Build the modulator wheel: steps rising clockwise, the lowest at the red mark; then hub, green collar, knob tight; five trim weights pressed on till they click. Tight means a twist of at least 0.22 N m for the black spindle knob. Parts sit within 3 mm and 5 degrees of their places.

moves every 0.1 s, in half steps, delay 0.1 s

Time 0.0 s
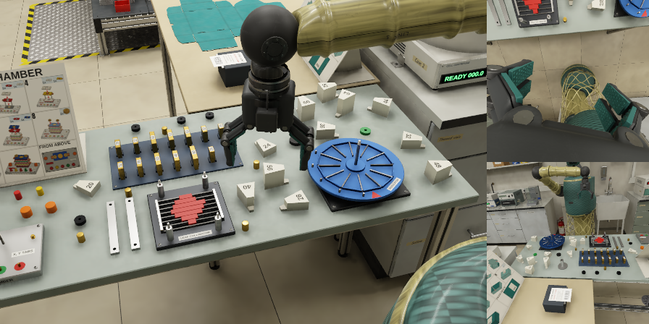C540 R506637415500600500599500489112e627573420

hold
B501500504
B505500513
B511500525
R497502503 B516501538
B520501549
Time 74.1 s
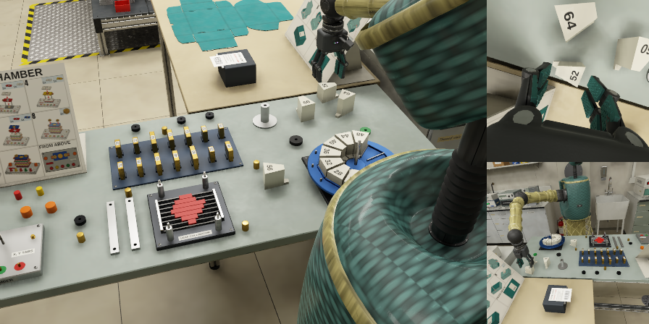C540 R564701602500600499404500471066e626614502

hold
hold
hold
hold
hold
hold
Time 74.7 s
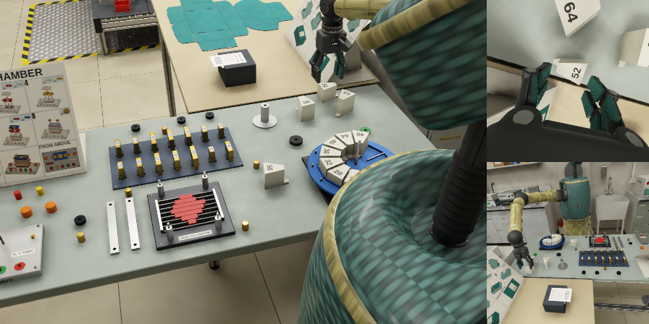C540 R564702603500600500404500472066e624615503

R499512498
R497528497500498500500
R499536496
R499534498
R500522500
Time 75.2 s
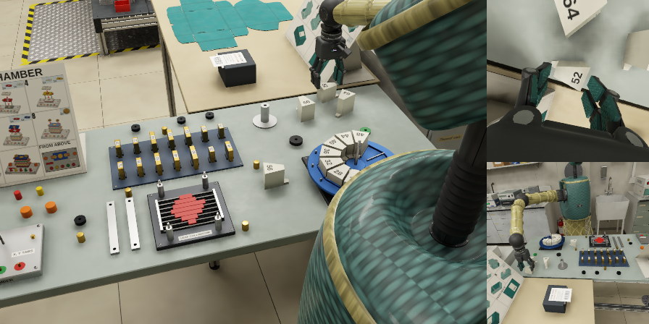C540 R564708603500600500404500471066e624618503

R499510498
hold
hold
R499498498500500500476
hold
hold
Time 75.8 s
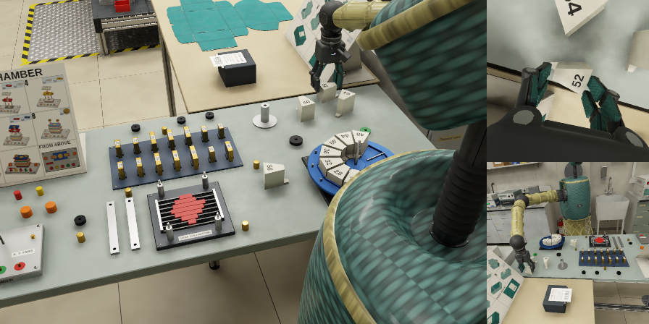C540 R564711603500600500404500471062e624619504

hold
hold
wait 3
R499488498
R500474497
R500452494500494500500
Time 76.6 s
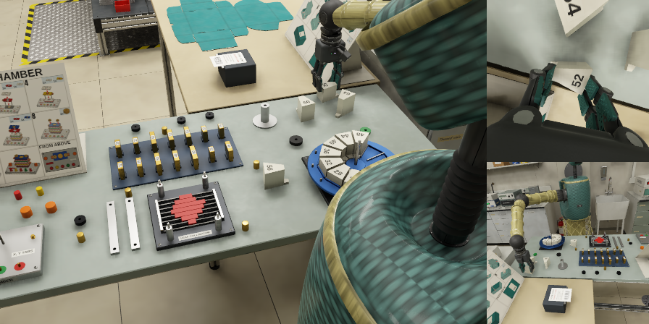C540 R564709603500600500404500471052e624619503

R502432487500486500500
R505420472500470500500
R509420452500450500500
R512434437498432501500
R516452426497418500500
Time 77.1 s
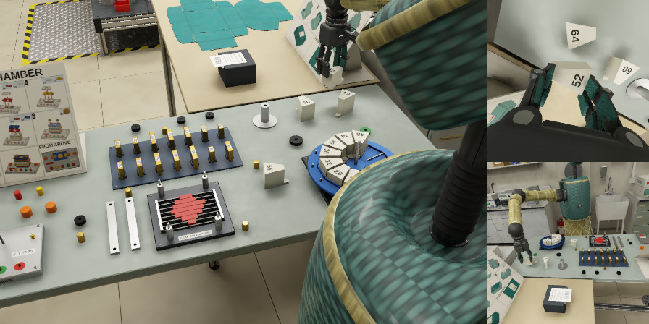C540 R566691595500600501417501444052e633609500

R516474423497414500500
R516488420497412500500
R516496420497412500500
R516498420497410500500
R516500420497412500500
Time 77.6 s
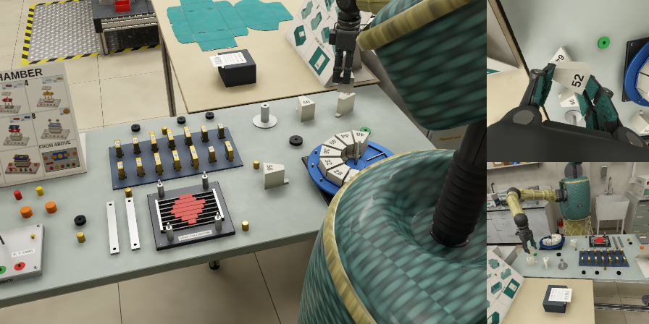C540 R570686574500600501485501401052e654606491

R516500420497412500500
R517498422497412500500
R516498420497412500500
R516500420497410500500e553524470
R516500420497410500500e555530469
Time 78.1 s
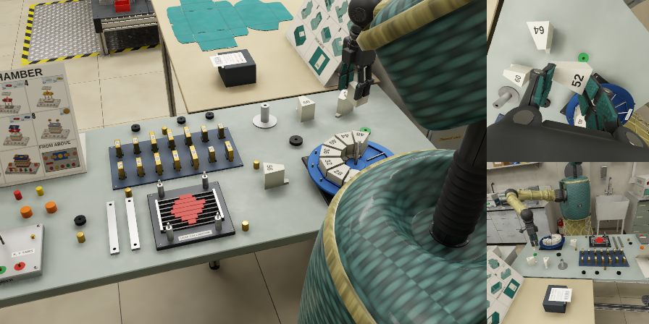C540 R575686553500600501564501423052e670610483

R517500422497412500500e548524470
R517500422498412501500e546522468
R516500420499412498500e548524467
R516498420499412498500
R516500420497412500500
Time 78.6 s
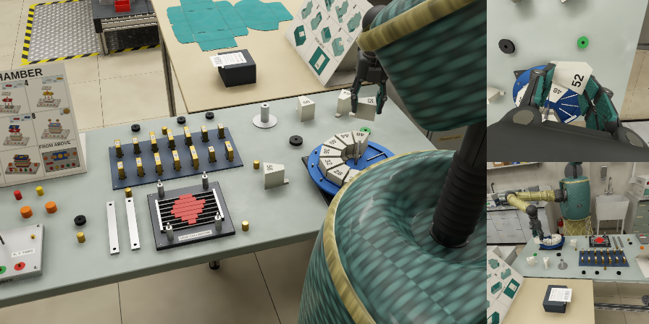C540 R580686531500600501600500497052e684617474

R516500423497414500500
R514500430498420501500
R513500439497432500500
R508504457499452498500
R503506476500474500500
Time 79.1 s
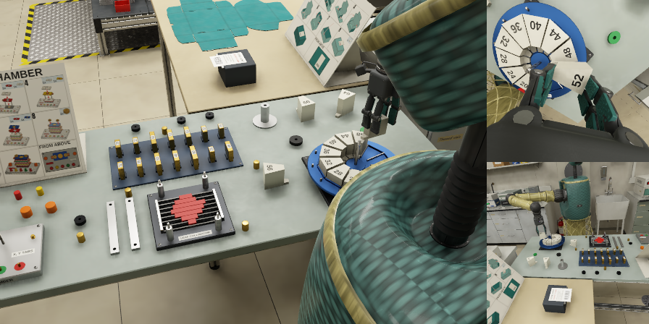C540 R585686512500600500575500567052e696624465

R501504489500488500500
hold
hold
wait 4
R499504498500498500500
R497512497
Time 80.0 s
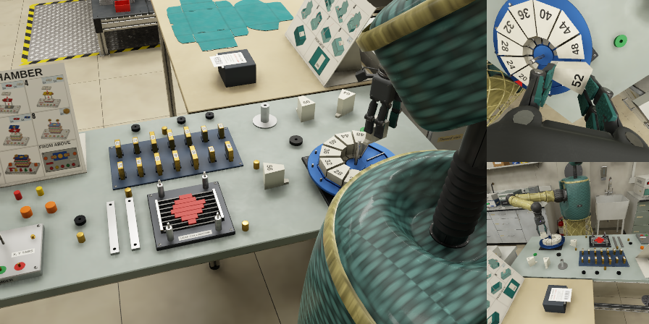C540 R585687511500600500571500570052e696625464

R497526497
R499540498
R500546500
R499546498
R499534498
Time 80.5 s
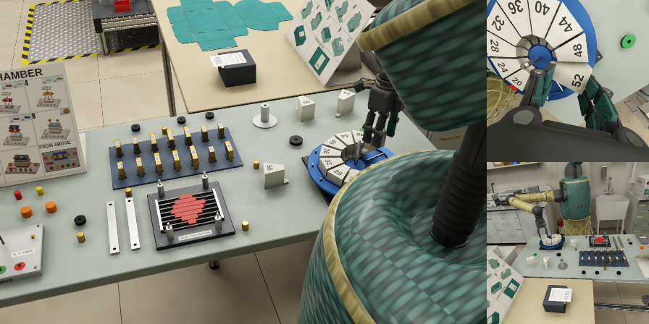C540 R585696511500600500570500571052e696626465

R499520498
R499510498
R499504498
R499502498498500501500
hold
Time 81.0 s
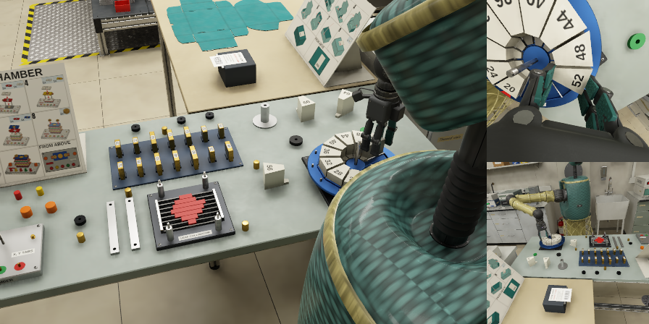C540 R585701511500600500570500571052e695627465

hold
R500504500500500500511
hold
hold
R499498498
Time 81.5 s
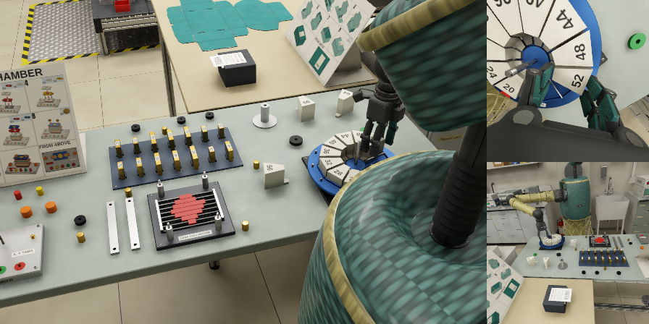C540 R585702511499600500570500571063e696627465

R499492498
R499482498
R499464498
R497442500
R487430498499502498503
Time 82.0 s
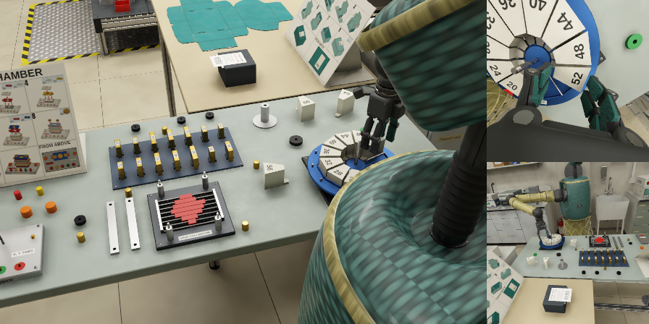C540 R585698511499600500570500571063e696627464

R472426495499508498500
R447438493500516500500e465464530
R421458488500522500500
R405480484499528498500
R399492484499530498500
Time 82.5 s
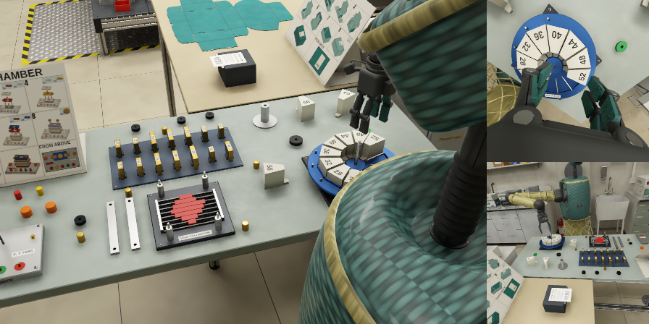C540 R574681509499600500578501563066e688618471

R396498483500530500500
R396500483500530500500
R396510483501530502500e405464549
R398524485501530502500e406476547
R402540484501528502500
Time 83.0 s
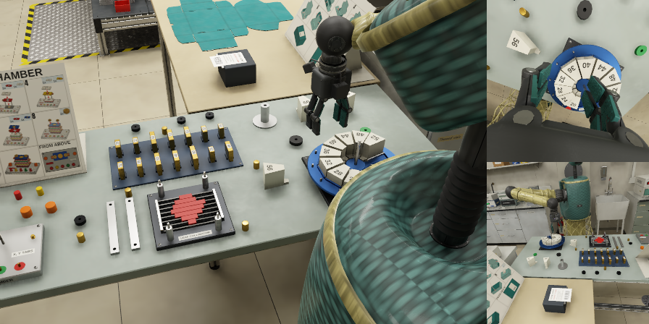C540 R546681504501600500593499538066e663603486

R410556485500526503500
R416564485498526501500
R424566488500524500500
R437554491501518502500
R457538492501512502500
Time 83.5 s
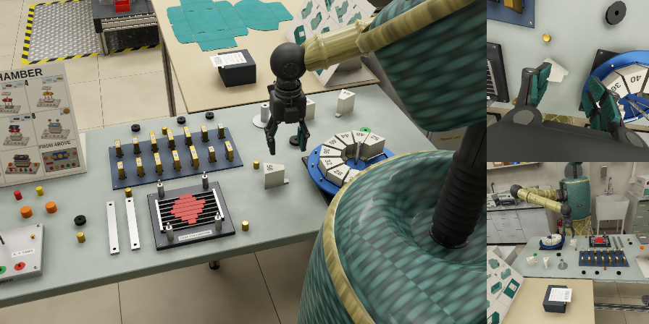C540 R521696501501600499599499513066e635601497

R479518497501506502500
R493508498
hold
hold
hold
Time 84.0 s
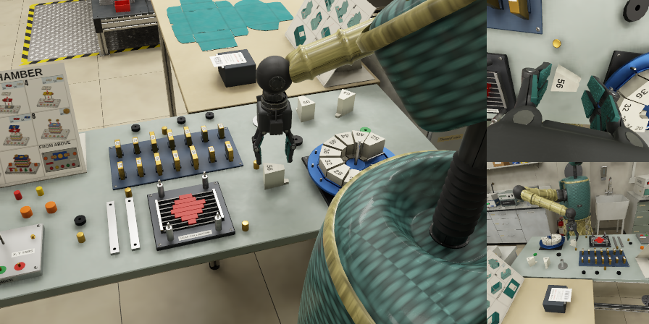C540 R515701500501600500600499508066e628602499

hold
R500512500501502502500
R500528500
R500538500
R500538500
R500526500
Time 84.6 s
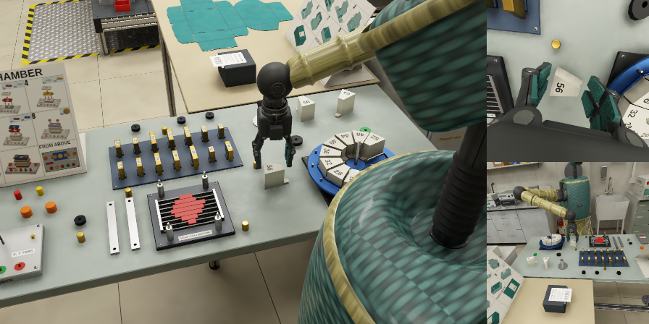C540 R515706500500600500600500507066e627604500

R500510500
hold
R499500498500500500476
R499500498
hold
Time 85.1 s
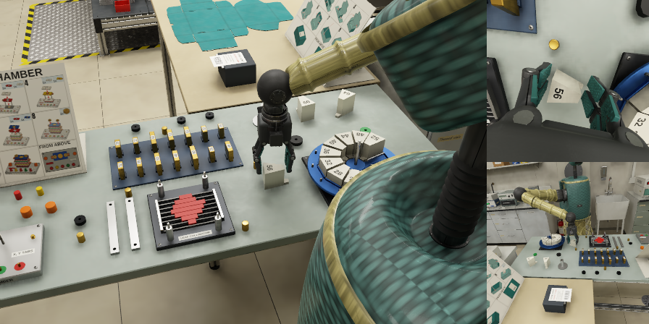C540 R515710500500600500600500507053e626606500

hold
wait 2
R500490500
R502476499500502500500
R507456499500510500500e522486492
R518436500500522500500e535478486
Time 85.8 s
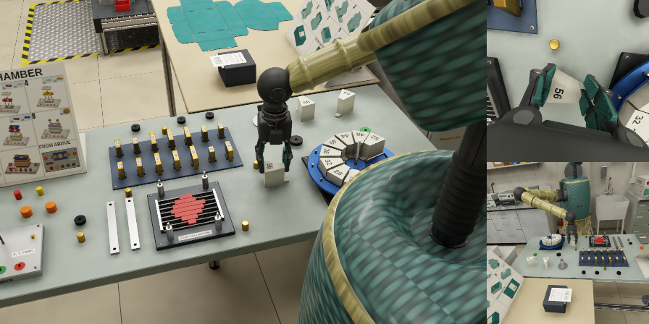C540 R515706500500600500600500505052e628604499

R537424500499542498500e550470478
R552418500499562498500
R564416501500576500500
R569414501500582500500
R572414501499586498500
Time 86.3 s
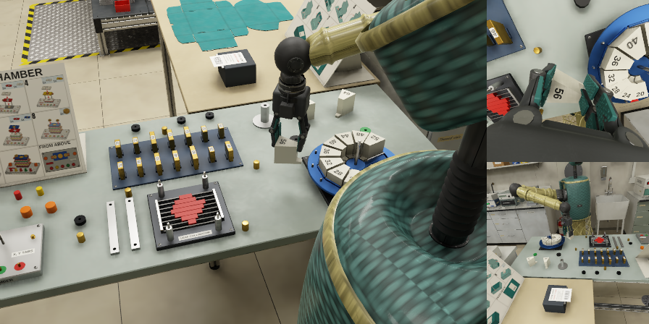C540 R528685500499600501589501454052e647595490

R574418500497586497500
R572432501499586498500
R572450501500586497500e571502460
R575468502500586497500e571516463
R572486501499586498500
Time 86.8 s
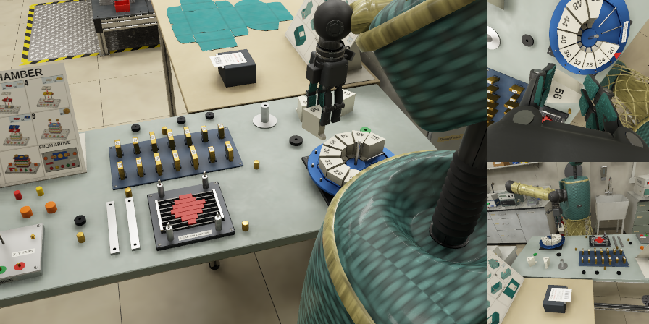C540 R547668501499600500535501406052e665593481

R572496501499588498500
R574500500500586497500
R574500500500586497500
R572500501499586498500
R572508501499586498500
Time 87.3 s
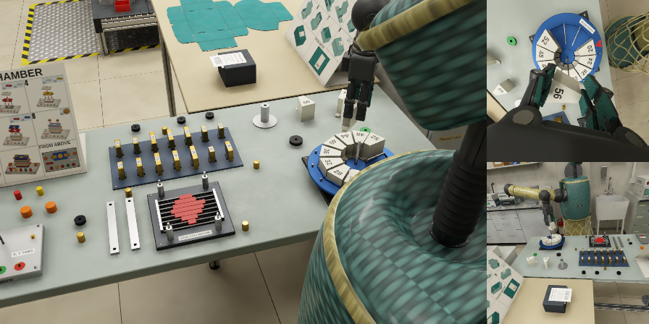C540 R567666501500600500455500411052e684602470

R571518500500584497500
R564538501500576497500
R552554500502562499500
R534564500502542499500
R517564498499524498500
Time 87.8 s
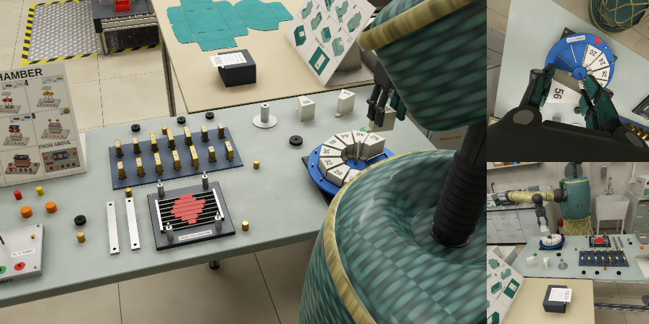C540 R585674502499600500407500464052e699619460

R506544498499510498500
R502524499
R499510498
R499504498
hold
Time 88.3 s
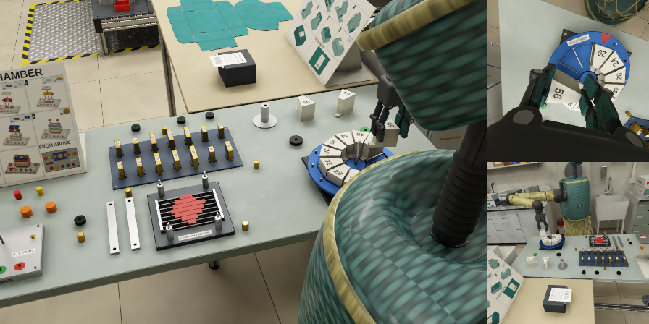C540 R588685502500600499403500474052e700623459

hold
hold
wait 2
R499502498
R499510496503500500500
R499528496
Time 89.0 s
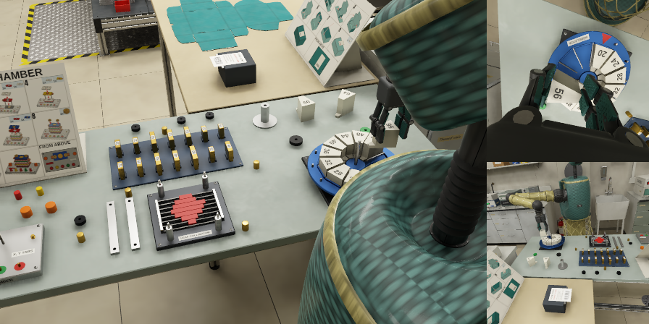C540 R588686501500600500403500474052e701624459

R499544498
R500550500
R499548498
R499536498
R499522498
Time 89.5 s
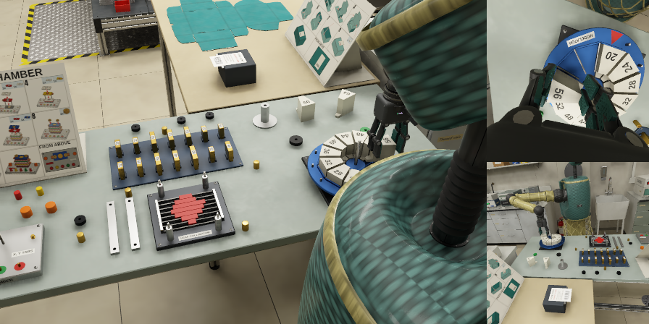C540 R588699501500600500403500474052e700625460

R499510498
R499504498
hold
hold
R500500500500500500510
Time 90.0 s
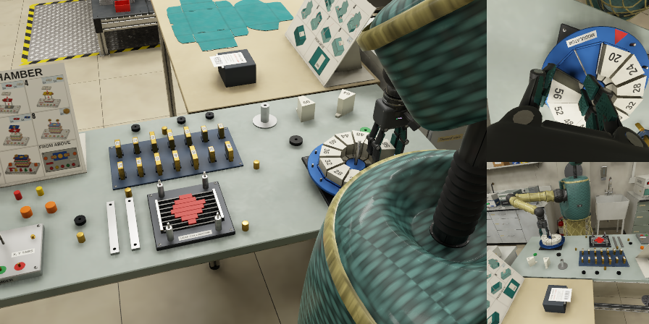C540 R588700501500600501403500474052e700625460

hold
hold
hold
R499494498
R499484498
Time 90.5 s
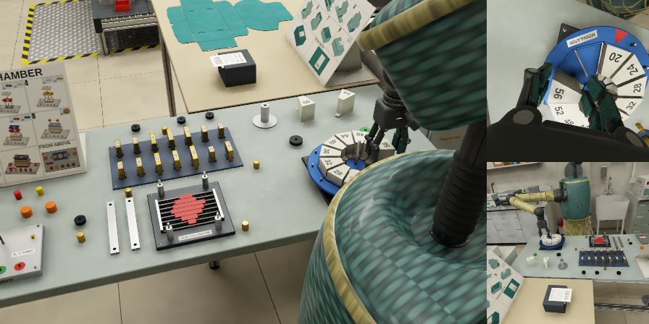C540 R588700501500600501403500474062e700626460

R497466500
R497444503500502500500
R489436515499510498504e489480509
R476440534499520498500
R460456555499532498500
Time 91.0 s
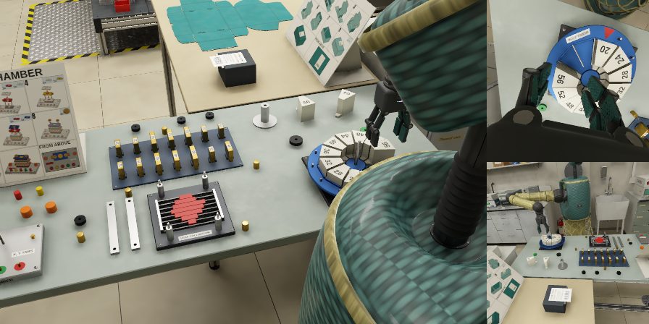C540 R586688504500600501402500479066e700623460

R446474578500544500500
R436490589500552500500
R433498597500558500500
R433500597502558499500
R431500598503558500500e405460555
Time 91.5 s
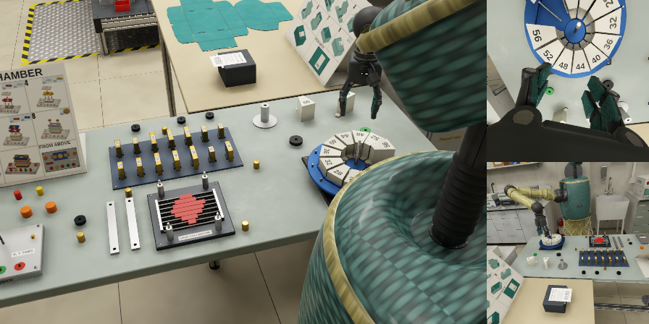C540 R571683527500600499403501525066e679603474

R431502598503558500500e402468552
R434510598503558500500e400474549
R434522598503556500500
R433538597503556500500
R438554590503554500500
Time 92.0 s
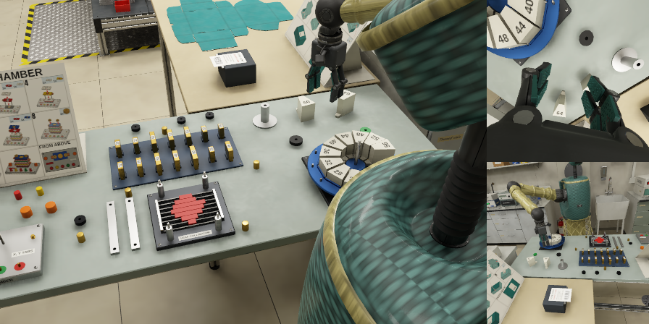C540 R550687556501600499434501575066e644594491

R444564582503548500500
R458556565503538500500
R474538541503524500500
R487520519504512502500
R495508507504506502500
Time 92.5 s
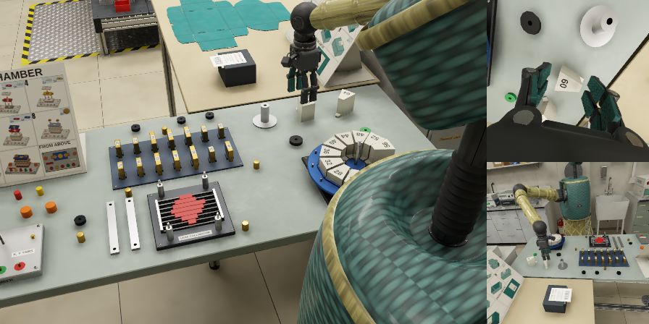C540 R540699571500600499459501591066e626599498

hold
hold
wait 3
R500500500
hold
R502500499
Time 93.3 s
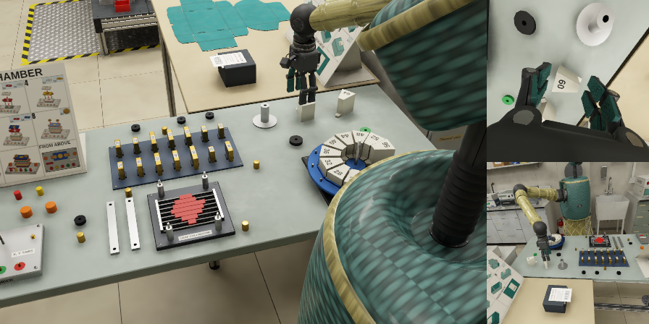C540 R539700572500600500461500592066e626600499

hold
hold
hold
R497512500
R496528501
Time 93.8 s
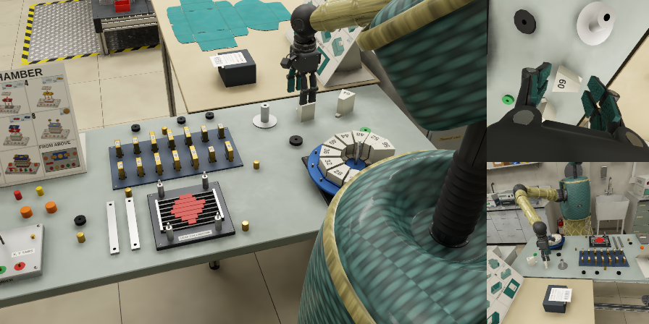C540 R540700572500600500461500592066e626600499

R497538503
R498536501
R499524498
R500510497500500500500
hold
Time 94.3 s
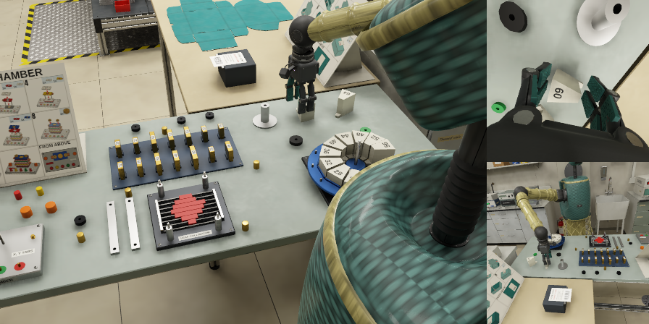C540 R539709572500600500461500592066e624604500

hold
R500498500500500500476
hold
hold
R499500498
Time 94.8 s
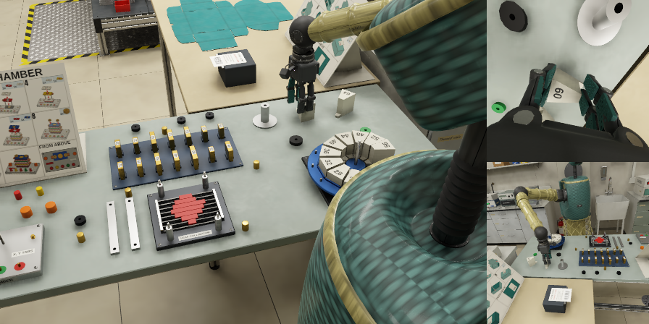C540 R539709572500600500461500592052e624604500

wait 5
R497500497
hold
hold
hold
R500490500
R499476498
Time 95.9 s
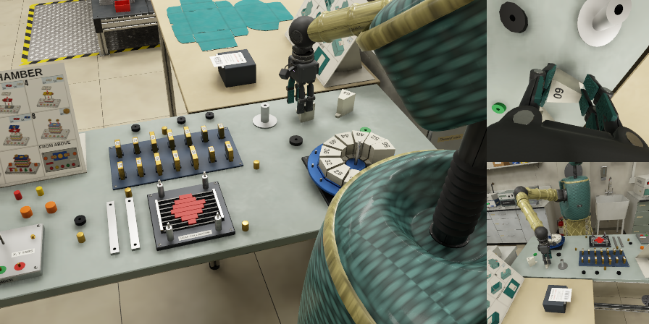C540 R539708572500600500461500592052e624604500

R500456497
R503436492500496500500
R512424474500492500500
R522420458500488500500
R533426440499482498500
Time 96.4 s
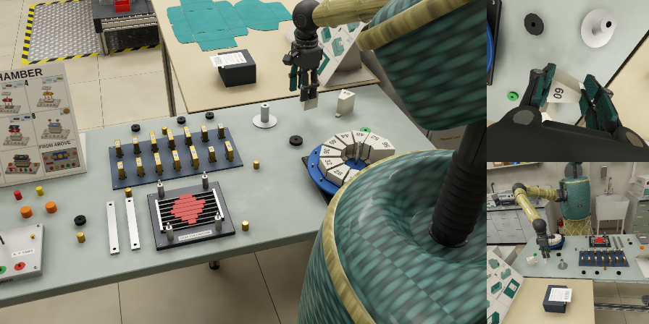C540 R541694568500600500457499590052e629598497

R541440428499476498500e578478468
R546460421499474498500
R548476417497474500500
R548488414497472500500
R548494411499472498500
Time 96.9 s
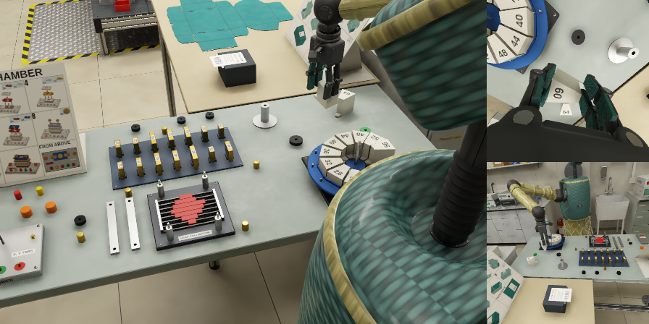C540 R553682548500600501437499578052e650592488

R548498411499472498500
R549500413497472500500
R549500413497472500500
R549500413497472500500e578542459
R549500413499472498500
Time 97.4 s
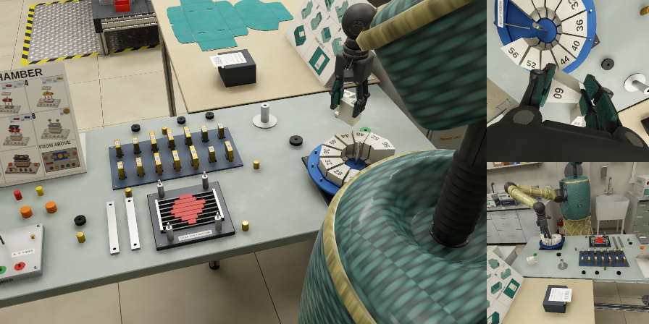C540 R567682524499600501419499559052e672596477

R548500414499472498500
R548498414499472498500
R549500413499472498500
R543500421497476497500
R536500435496478498500
